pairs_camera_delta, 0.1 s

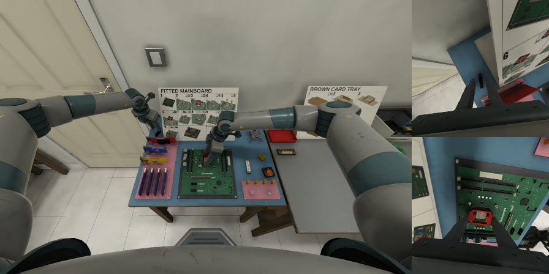R 4 106 769, -30 64 71, 0 74 -67, 65. L -294 -54 884, 7 44 89, 94 28 -21, 29. Base. Head 0 52. Camera 722, 0 -61 -79

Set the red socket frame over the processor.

R: position x=+0 y=+5 z=+5 grip=-10 | L: position x=+0 y=+0 z=+0 rotation rx=+0.0 ry=-0.1 rz=+0.0
